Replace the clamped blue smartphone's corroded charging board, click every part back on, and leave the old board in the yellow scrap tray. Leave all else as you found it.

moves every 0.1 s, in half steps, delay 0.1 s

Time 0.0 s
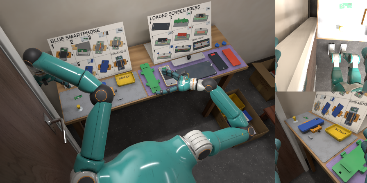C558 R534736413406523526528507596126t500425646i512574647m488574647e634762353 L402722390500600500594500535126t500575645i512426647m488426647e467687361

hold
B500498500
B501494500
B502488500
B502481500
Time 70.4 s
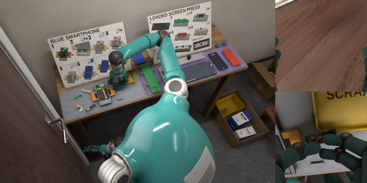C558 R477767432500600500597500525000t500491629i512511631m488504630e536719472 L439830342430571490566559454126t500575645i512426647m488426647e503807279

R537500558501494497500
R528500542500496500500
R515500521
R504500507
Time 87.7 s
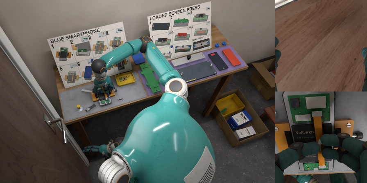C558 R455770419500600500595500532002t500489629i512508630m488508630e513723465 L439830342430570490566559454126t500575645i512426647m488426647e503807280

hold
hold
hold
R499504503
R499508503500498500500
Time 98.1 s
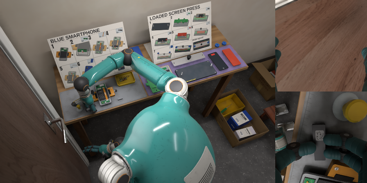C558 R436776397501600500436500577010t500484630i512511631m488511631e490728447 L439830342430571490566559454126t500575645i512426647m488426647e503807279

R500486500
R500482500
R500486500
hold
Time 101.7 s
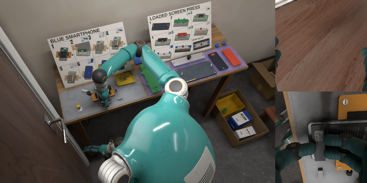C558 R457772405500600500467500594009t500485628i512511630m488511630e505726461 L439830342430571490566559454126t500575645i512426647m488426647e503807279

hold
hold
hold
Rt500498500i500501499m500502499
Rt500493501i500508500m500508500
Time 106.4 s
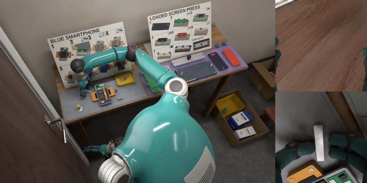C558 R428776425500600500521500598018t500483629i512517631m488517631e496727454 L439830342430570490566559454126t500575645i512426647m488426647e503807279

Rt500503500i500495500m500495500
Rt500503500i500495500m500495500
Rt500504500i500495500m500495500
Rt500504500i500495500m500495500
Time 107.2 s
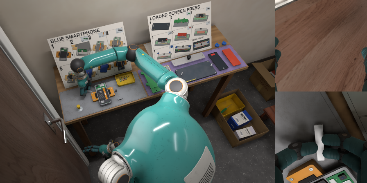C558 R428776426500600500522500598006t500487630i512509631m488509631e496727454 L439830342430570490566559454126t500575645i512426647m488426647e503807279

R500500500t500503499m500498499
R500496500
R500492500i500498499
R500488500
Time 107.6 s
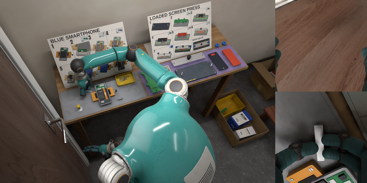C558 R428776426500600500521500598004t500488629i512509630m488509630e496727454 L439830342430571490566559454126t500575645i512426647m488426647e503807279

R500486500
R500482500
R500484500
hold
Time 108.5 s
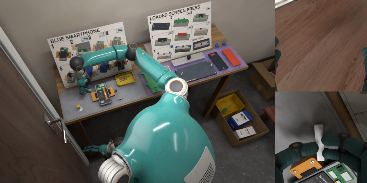C558 R428772425500600500521500598004t500488629i512509630m488509630e496725453 L439830342430571490566559454126t500575645i512426647m488426647e503807279

R535478506500476500500
R544490505500466500500
R544498505499462498500
R541498504499462498500
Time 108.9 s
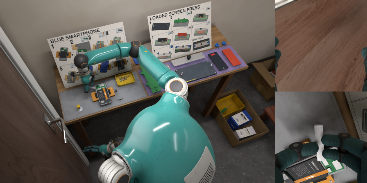C558 R435768426500600501504499600004t500488629i512509630m488509630e501724458 L439830342430571490566559454126t500575645i512426647m488426647e503807279

R543500503499464498500
R545502505497464499500
R539504505498470501500
R532508503500480500500
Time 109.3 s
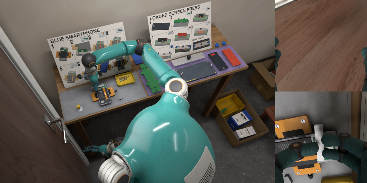C558 R444768427500600500477500597004t500488629i512509630m488509630e508724462 L439830342430571490566559454126t500575645i512426647m488426647e503807279

R520508502499490498500
hold
hold
hold
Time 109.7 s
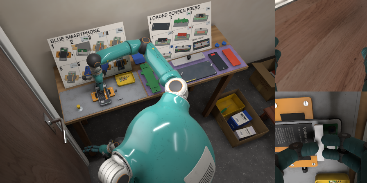C558 R449769428500600500467500594004t500488629i512509630m488509630e512725465 L439830342430571490566559454126t500575645i512426647m488426647e503807279

R499504498
R499510498
R499512498
R500510500
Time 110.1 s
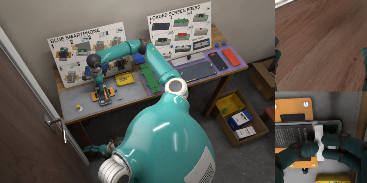C558 R449770428501600500467500595004t500488629i512509630m488509630e512726464 L439830342430570490566559454126t500575645i512426647m488426647e503807279

R500510500
R500512500
R500514500
R500520500
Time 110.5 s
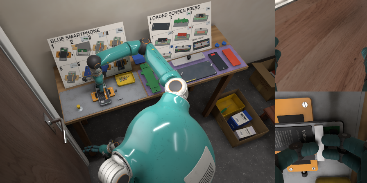C558 R449772428501600500467500595004t500488629i512509630m488509630e512727465 L439830342430570490566559454126t500575645i512426647m488426647e503807279

hold
hold
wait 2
R499510498
R499502498
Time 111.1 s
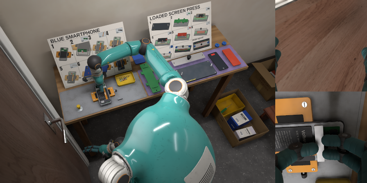C558 R449772428500600500467500595004t500488628i512509629m488509629e512727465 L439830342430570490566559454126t500575645i512426647m488426647e503807279

R499496498
R497494499
R497494499
hold
Ri500497499m500497499
hold
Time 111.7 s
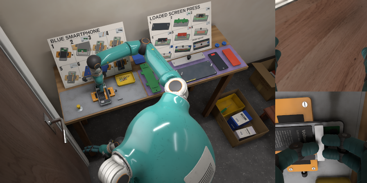C558 R449772428501600500467500595004t500488629i512508631m488509631e512727465 L439830342430570490566559454126t500575645i512426647m488426647e503807279

Ri500498499
R499494498t500501499i500499499m500499499
Rt500499500i500501500m500501500
Rt500498500i500503500m500503500
Rt500496500i500504500m500504500
Rt500494500i500506500m500506500
Rt500490500i500513499m500513499
Ri500514499m500513499
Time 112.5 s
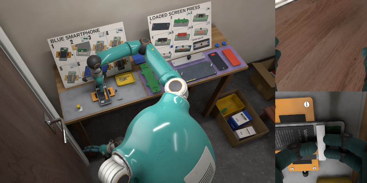C558 R449772427501600500467501594010t500485629i512512631m488512631e512726464 L439830342430570490566559454126t500575645i512426647m488426647e503807279

Rt500495500i500508500m500508500
Ri500502500m500502500
hold
hold
hold
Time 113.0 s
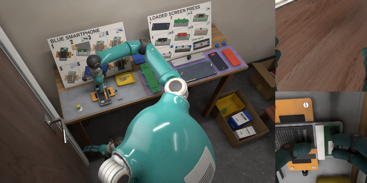C558 R449771427501600500467500595029t500477629i512522630m488522630e512726464 L439830342430571490566559454126t500575645i512426647m488426647e503807279

hold
R500496500
R500480500
R498462501
R498450501e499462498
R500448500e503446497
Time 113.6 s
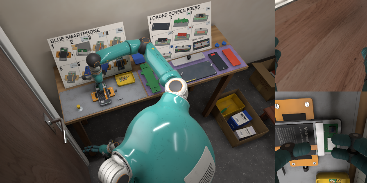C558 R448767427501600500467500595029t500477629i512522630m488522630e511724464 L439830342430570490566559454126t500575645i512426647m488426647e503807279

R500466500e503460497
R500486500
hold
hold
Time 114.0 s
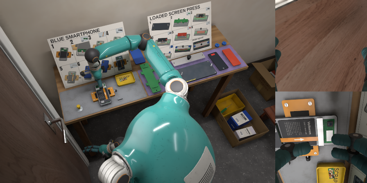C558 R448760427501600500467500595029t500477629i512522630m488522630e512716464 L439830342430571490566559454126t500575645i512426647m488426647e503807280

hold
Rt500494506i500506506m500506506
Rt500479515i500521515m500522515
Rt500465517i500540517m500540517
Rt500459510i500544509m500544509
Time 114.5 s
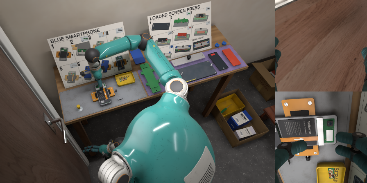C558 R449760427501600500467500595054t500464640i512535641m488535642e512716464 L439830342430570490566559454126t500575645i512426647m488426647e503807280

Ri500530502
Rt500481498i500515498m500515498
Rm500505499
hold
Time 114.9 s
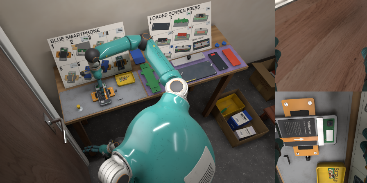C558 R449760427501600500467500595126t500427646i512573647m488573647e512716464 L439830342430570490566559454126t500575645i512426647m488426647e503807280

R503500501t500504500i500496500m500495500
R518500505500504500500t500513500i500488500m500488500
R540500508500510500500i500488500m500488500
R567498513500518500500t500510500i500489500m500489500
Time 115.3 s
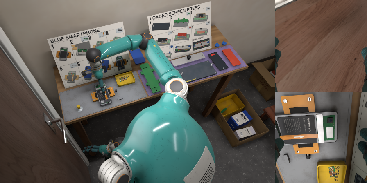C558 R451760428501600500469500595115t500434646i512565647m488565647e513716464 L439830342430571490566559454126t500575645i512426647m488426647e503807280

R589498517502524499500t500507500i500489500m500489500
R600498517500530500500i500489500m500489500
R604500518500534500500t500505500i500489500m500489500
R606500519500538500500t500506500i500489500m500489500e611478514
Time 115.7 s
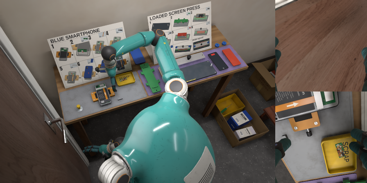C558 R470760431500600500488500599093t500442646i512552647m488552647e529716470 L439830342430571490566559454126t500575645i512426647m488426647e503807280

R607498521499540498500t500507500i500490500m500489500
R605498522499544498500t500508500i500496500m500496500
R606500524499546498500t500509500i500496500m500496500
R602498531499546498500t500509500
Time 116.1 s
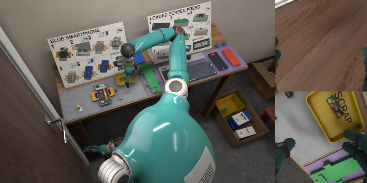C558 R494760436500600501520499598075t500451646i512543647m488543647e555711472 L439830342430571490566559454126t500575645i512426647m488426647e503807279

R595498544501548497500t500499500i500497500m500497500
R578500564502548499500t500502499i500494499m500494499
R557500583502548499500t500503499i500499500m500499500
R526500599499548498500t500504500i500499500m500499500
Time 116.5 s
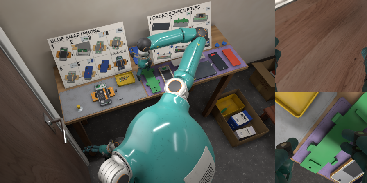C558 R512759447500600501553499585067t500455646i512538646m488538646e583706463 L439830342430570490566559454126t500575645i512426647m488426647e503807279

R501500606499546498500i500502500m500502500
R481500606502544499500t500501500
R469500604504542499500
R462500602502540499500m500501500
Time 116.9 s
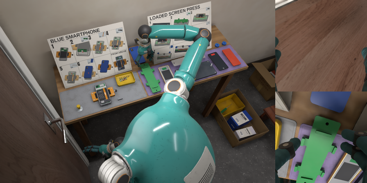C558 R512759470501600500579499562065t500458646i512540646m488540646e586706461 L439830342430570490566559454126t500575645i512426647m488426647e503807280

R462504600502536499500
R464516593502530499500e447516525
R468530581502526499500
R479538553504518501500
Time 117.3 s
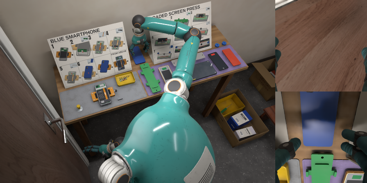C558 R506761488502600499591499542065t500459646i512540646m488540646e576710467 L439830342430571490566559454126t500575645i512426647m488426647e503807280

R490542522504510501500
R495526506503504501500
hold
hold
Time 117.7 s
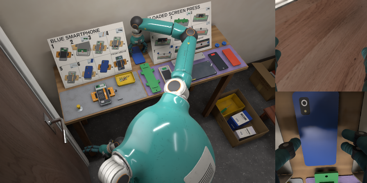C558 R503768496501600500594499533065t500459646i512540646m488540646e572713469 L439830342430571490566559454126t500575645i512426647m488426647e503807280

hold
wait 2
R497504499t500492500i500508500m500508500
R496508499
R497512499
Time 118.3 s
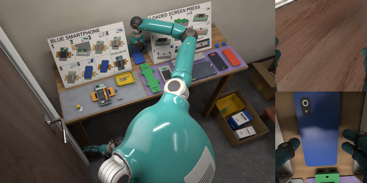C558 R502768496501600501594499533071t500455646i512543647m488543647e572713469 L439830342430570490566559454126t500575645i512426647m488426647e503807280

R500514500
R500516500
R500518500
R500516500
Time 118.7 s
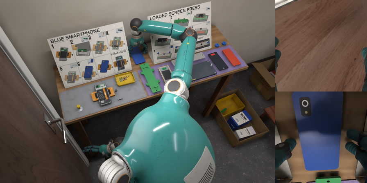C558 R502772496501600501594499533080t500451646i512548646m488548647e572714469 L439830342430570490566559454126t500575645i512426647m488426647e503807280

R500510500
hold
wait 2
Rt500506500i500495500m500495500
hold
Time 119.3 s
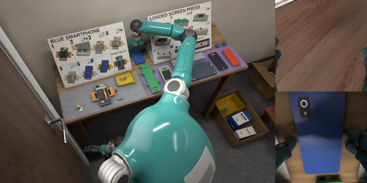C558 R502773496501600501594499533080t500451646i512548646m488548647e572714469 L439830342430570490566559454126t500575645i512426647m488426647e503807280

Ri500495500m500495500
Ri500495500m500495500
Rt500504500i500495500m500495500
Rt500504500i500495500m500495500
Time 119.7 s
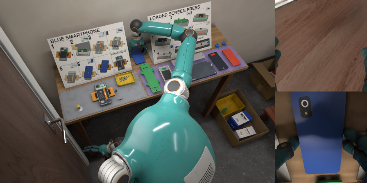C558 R502773496501600501594499533070t500456646i512543646m488543647e572714469 L439830342430571490566559454126t500575645i512426647m488426647e503807280

Rt500501500i500499500m500499500
Rt500503500i500498500m500498500
hold
Rt500504500i500497500m500497500
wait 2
R500498500
R500496500
R500492500
R500488500
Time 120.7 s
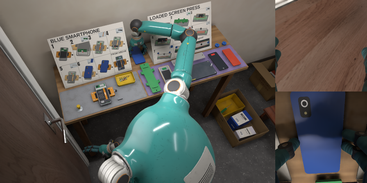C558 R502773496501600501594499533067t500457646i512540647m488540647e572714469 L439830342430571490566559454126t500575645i512426647m488426647e503807280

R500484500
R500480500
R500482500
hold
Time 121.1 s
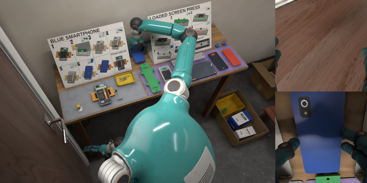C558 R502769495501600501594499533067t500457646i512540647m488540647e572713469 L439830342430570490566559454126t500575645i512426647m488426647e503807280

hold
hold
R504490486
R511480469
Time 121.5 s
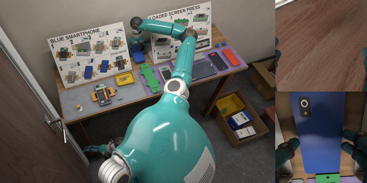C558 R502768495501600501594499533067t500457646i512540647m488540647e572713469 L439830342430571490566559454126t500575645i512426647m488426647e503807280

R522480441
R528490416
R534496401
R537500396
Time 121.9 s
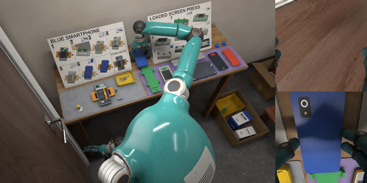C558 R507765481501600501594498533067t500457646i512540647m488540647e578710466 L439830342430570490566559454126t500575645i512426647m488426647e503807280

R530500392498500501500
R516500390
R492500392
R470500396
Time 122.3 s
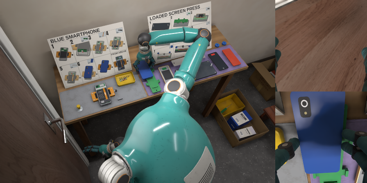C558 R512765458501600502594499533067t500457646i512540647m488540647e586706461 L439830342430570490566559454126t500575645i512426647m488426647e503807280

R444500408498500501500e416518541
R424500423
R410500438498500501500
R400502447
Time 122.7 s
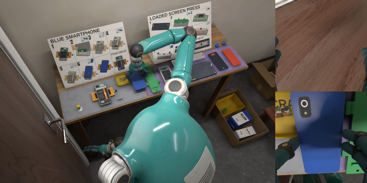C558 R499765439501600501594499533067t500457646i512540647m488540647e570710469 L439830342430570490566559454126t500575645i512426647m488426647e503807280

R398502454
R398502456e372516498
R397500457e379510487
R398500456e386506477
